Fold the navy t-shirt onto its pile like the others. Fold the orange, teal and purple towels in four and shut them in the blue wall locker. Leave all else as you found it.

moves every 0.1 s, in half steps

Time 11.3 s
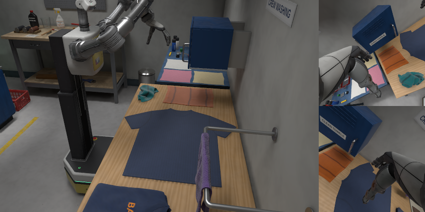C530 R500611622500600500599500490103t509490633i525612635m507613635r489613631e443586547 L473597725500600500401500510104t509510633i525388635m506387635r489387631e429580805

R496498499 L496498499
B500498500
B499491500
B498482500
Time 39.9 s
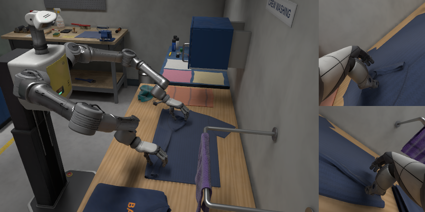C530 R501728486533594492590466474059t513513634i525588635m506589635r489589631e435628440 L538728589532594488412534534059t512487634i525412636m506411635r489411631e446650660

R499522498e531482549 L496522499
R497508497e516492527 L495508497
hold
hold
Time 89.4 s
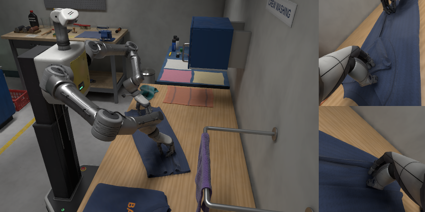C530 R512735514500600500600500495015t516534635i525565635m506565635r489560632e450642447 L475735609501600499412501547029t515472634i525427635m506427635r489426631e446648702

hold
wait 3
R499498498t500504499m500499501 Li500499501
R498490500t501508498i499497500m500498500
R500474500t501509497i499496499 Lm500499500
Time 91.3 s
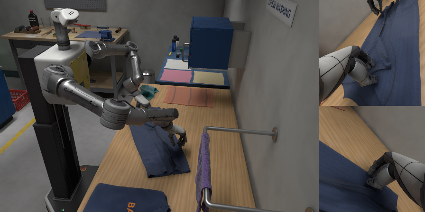C530 R528726523500600499596501527011t516537634i525565636m506565635r489565632e457634454 L475735609501600499412501548030t515472634i525426635m506427635r489426631e446648702

R514500510500484498500
R506514501500490498500
R500528500 Lm500499500
R496536499
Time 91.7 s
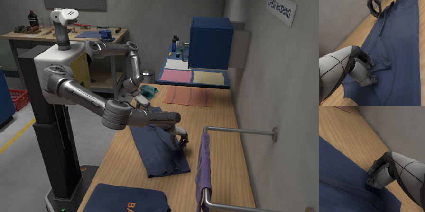C530 R530730524500600500594500533012t516537634i525565636m506565635r489565632e458635456 L475735609501600499412501548030t515472634i525426635m506426635r489426631e446648702

R498536500
R498528500 Li500499501
R498518500
R498508500
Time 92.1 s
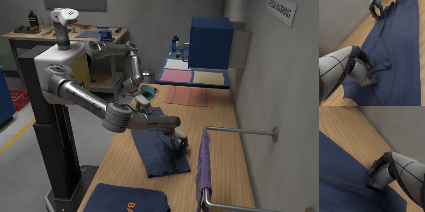C530 R530735524501600500595500533011t516537634i525564635m506565635r489565632e459640458 L475735609501600499412501548030t515472634i525426636m506426635r489426631e446648702

hold
Rm500500501
Ri499500500
Lm501500501
Re515478516
Re524454527
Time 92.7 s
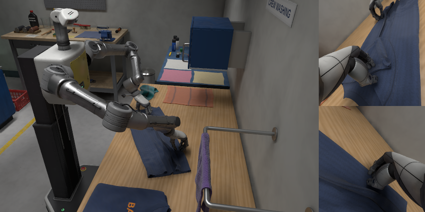C530 R530735524501600500595499533011t516536634i524564635m506564635r489565632e460638459 L475735609501600499412501548030t515472634i525426636m507426636r489426631e446648702

Rm500501500e528446536
R496502499e527448540 Lm500499500
Ri501501500e528450546 Li500499499e498508500
Rm501501501e527454548
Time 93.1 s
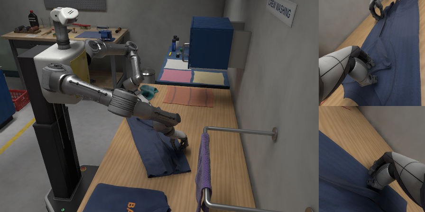C530 R530735524501600500594499533012t516536634i524564635m506564635r489565632e465626466 L475735609501600499412501548030t515472634i525427635m507426635r489426631e446649702

R498502500500500502500e523460549 L496502501m499499501e500506498
R503502503500498502500m501501501e520478542 L494502499501498502500
R509504506500494502500t500500501m500502501e518488542 L489502493501494502500t500498500i500499500r500502500
R517506513500490500500e524484562 L482502489502490500500t500494499i500502500m500502499r500504500
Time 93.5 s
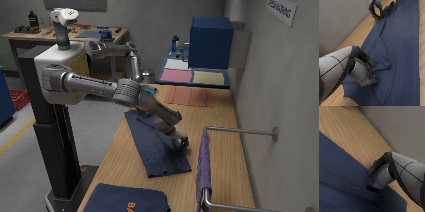C530 R531735525500600500594500535012t516536635i525564635m507564635r489565632e469620474 L474735609500600500411500546030t515472634i525425635m506426636r489426631e446650702

R526508519500488500500e534466612 L477504484500486500500t500493499i500503500m500503499
R534506521500484498500i500501501e537458664 L476504480500484500500t500495499r500503500
R540504520500482498500t501503499e525482647 L477502478500484500500t500498500i500501500r500502500
R540504520498482500500t501504499e511508589 L478502474501484502500t499501500r500502500
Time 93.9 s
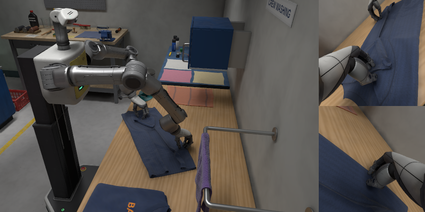C530 R538735529500600501589500545014t516534635i525565636m507565636r489565632e475612500 L470735605501600499407501536022t516466633i524428635m506428635r489431631e447657698

R523502508t501504498e505516536 L483500477501490502500i500499500
R506502500500498498500e501510511 L491500487502496500500
Rt501503499m499502500 Lt499502501
hold
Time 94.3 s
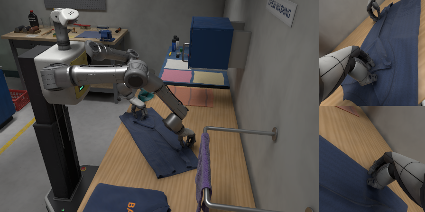C530 R541735531500600500587500549011t516537634i525564636m507565636r489565632e475613505 L468735602500600500405500532024t516468634i524428635m506429634r489432631e448661696

R498498500500500500500 L498498500500500500500
Rm500501500 Lr500501500
L498500500
Rt500499500m501499500
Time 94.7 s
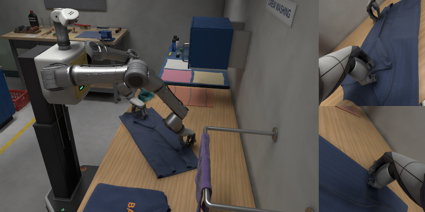C530 R541735531500600500587500549011t517538634i525564636m506566635r489565632e475613505 L468735602500600500405501532025t515469634i524428635m506429634r489433631e448661696

hold
Ri499501499
Rt500499501m500499500
Rt500499501
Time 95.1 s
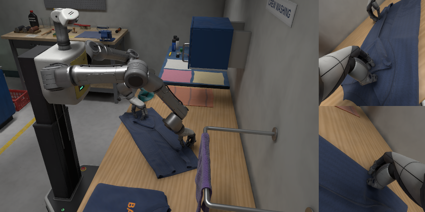C530 R541735531500600500587500549011t516538634i524565635m507565635r489565632e475612505 L468735602500600500405501532025t515469634i524428635m506429634r489433631e448661696

Rt500499501 Li500499501
R509502504500492500500i501500501 L488502483500492500500
R527504515500482498500t500498500 L472504456500482502500e533542444
R534504519500476498500 L465504442501476502500e584516404
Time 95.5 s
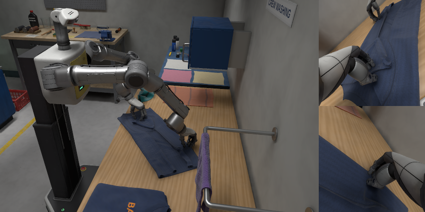C530 R544735532500600500584500555013t516536635i525565636m507564635r489565632e476615508 L466735599500600499403500526025t515469634i524428635m506429635r489433631e450665691

R530506514500478500500i500499500 L471504443502478500500m501501501e596496390
R523504508500480500500 L475504444502480500500e569510398
R516504508499480498500t500502500 L475502442502480500500i501500500r500501500e539536409
R514504510500480498500t500502500 L476502440502480500500e535536404
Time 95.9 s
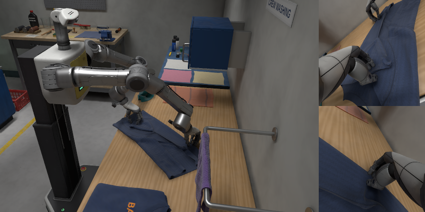C530 R550735535500600500574500567014t516534635i525564636m507564635r489565632e476621511 L461735587501600500400501510024t515469634i524428635m507429635r489433631e465668670

R512504509500480498500t501503500 L476504438501480502500t500499500e539520394
R511504507500480498500 L479504437501482502500e540506390
R511504507500480498500t501504499 L479504435500482500500e534500389
R510504509502478500500 L479504435500480500500e528498387
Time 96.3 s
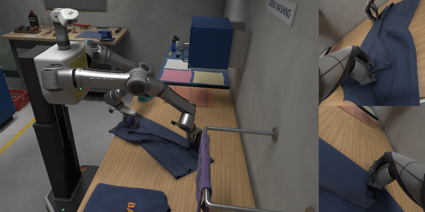C530 R552735537500600499564500577012t516536635i525564636m507564635r489565632e476627513 L457735575501600500400501495023t515468634i525428635m507430635r489434631e473671647

R508504510502478500500 L481504435501480502500e523492390
R503504511500480498500 L483504436501482502500e519486393
R499502514500480498500 L483502436500482502500e511484400
R496502516500480498500i500501500 L481502435500480502500e504482400
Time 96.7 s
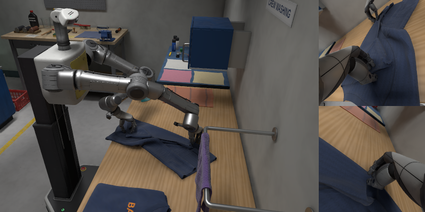C530 R554735539500600499551500586011t516537634i525564636m507564635r489565632e475633514 L453735562500600500402500481023t515468634i525428635m507430635r489434631e476668625

R494504517502480500500 L481504437500480500500e500480401
R489504518502480500500 L482504440500482500500e496480410
R486502521500480500500 L482504442500482502500e491484421
R485504525500480500500 L483504444500480502500e487488429
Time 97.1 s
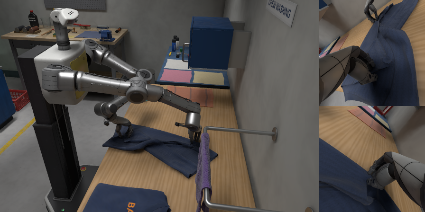C530 R553735543500600499538501593011t516537634i525565635m507564635r489565632e474639517 L450735549501600501406501467023t515468634i525428635m507429635r489434631e475664605

R483504527502480500500 L486504447498480501500m500501500e486488435
R481502526502480500500 L488504450498482501500e486486441
R483504527500482498500 L491504454498484501500e487486451
R483504525500486498500 L494504466500486502500
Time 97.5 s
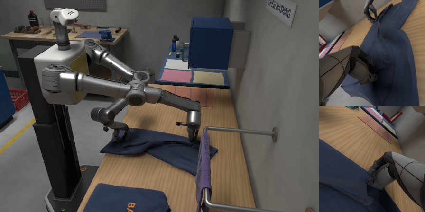C530 R551735548500600499524500597011t516537634i525565635m507564635r489565632e472645521 L448735539501600501411501454023t515468634i525428635m507430635r489434631e472661592

R485502519502490500500 L495504478500490502500
R486502513502494500500 L497504487
R488502507
L499504498498500500500
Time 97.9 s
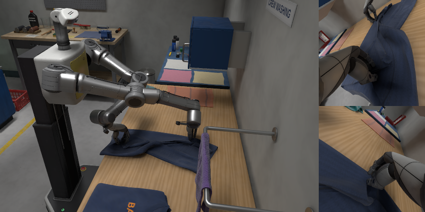C530 R550735550501600500519500598012t516537634i525565635m507564635r489565632e471648523 L448735536500600501413501450023t515468634i525428635m507430635r489434631e471662589

hold
hold
Rt500501500
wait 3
R492500500
R492496500
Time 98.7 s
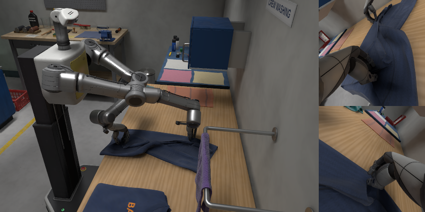C530 R550735550501600500519500598011t516537634i525565635m507564635r489565632e472647523 L448735536501600501413501450023t515468634i525428635m507430635r489434631e471662589

R490486500
R487476501
R485466500 L492504498498502501500
R484462498t500499500 L488504499498504501500
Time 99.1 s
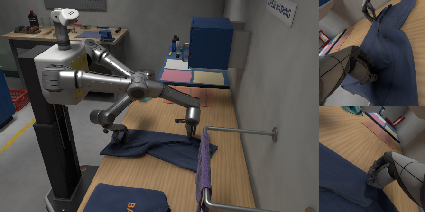C530 R548730550501600500519500598011t516537634i525565635m507564635r489565632e474636520 L447735536500600500413500450023t515468634i525428635m507430635r489434631e471662589

R486460497 L481504501500508502500
R486460497 L477504502500510500500i500501500
R484460496500504502500 L475504502500510500500
R483460496500508502500 L475504502500508502500
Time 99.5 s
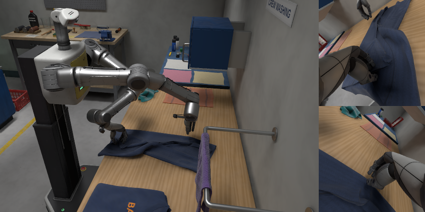C530 R546722549500600500522500598012t516536634i525565635m507564635r489565632e476622518 L443735536501600500410501456023t515468634i525427635m507430635r489434631e470662587

R482460489500512500500 L477504502500508502500
R481462485500512500500 L483504502500506502500
R486474490500508500500 L489504501
R493490496
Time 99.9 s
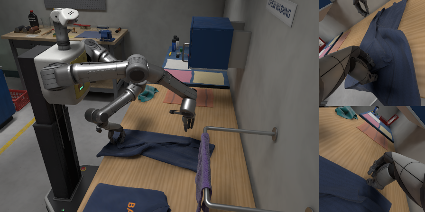C530 R543716547501600500528500596012t516536634i525565635m507564635r489565632e475609514 L441735536501600500409501459023t515468634i525427635m507430635r489434631e470662586

hold
hold
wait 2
R497496503
hold
